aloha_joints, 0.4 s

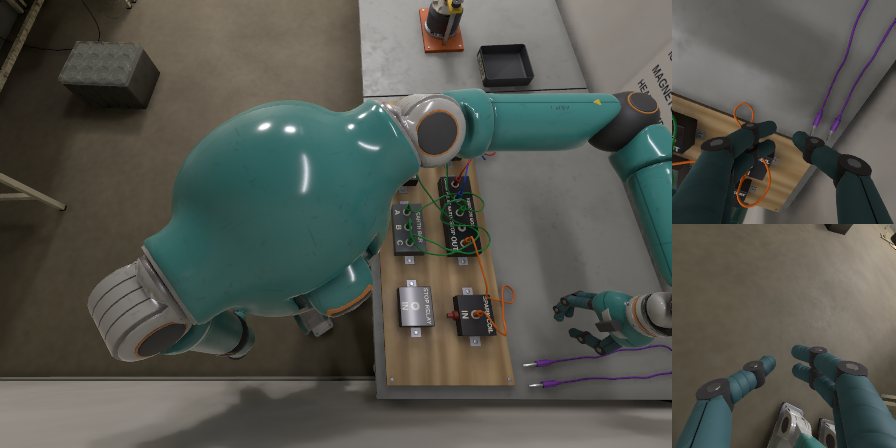R joints 22 -1 124 25 92 42 19, -128 -315 360, -67 8 -74, -38 82 43, 17, tips 0 -18 145, 12 16 146, -12 16 146. L joints 65 77 -43 104 93 -93 -155, 453 320 912, -7 -9 -99, 96 -28 -4, 17, tips 0 18 146, 12 -16 147, -12 -17 146. Torso joints 451. Base. Camera 243 -46 1580, -32 18 -93, 59 81 -5
[1.137, 1.341, -0.758, 1.812, 1.616, -1.627, -2.704, 0.14, 0.000, 0.018, 0.146, 0.012, -0.016, 0.147, -0.012, -0.017, 0.146, 0.380, -0.018, 2.169, 0.432, 1.599, 0.726, 0.332, 0.13, 0.000, -0.018, 0.145, 0.012, 0.016, 0.146, -0.012, 0.016, 0.146, 0.451, 0.000, 0.000, 0.000]

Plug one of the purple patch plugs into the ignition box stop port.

[1.219, 1.113, -0.880, 1.636, 1.376, -1.605, -2.913, 0.14, 0.000, 0.018, 0.146, 0.012, -0.016, 0.147, -0.012, -0.016, 0.146, 0.376, -0.015, 2.166, 0.426, 1.596, 0.726, 0.338, 0.13, 0.000, -0.017, 0.145, 0.012, 0.016, 0.147, -0.012, 0.016, 0.147, 0.452, 0.000, 0.000, 0.000]
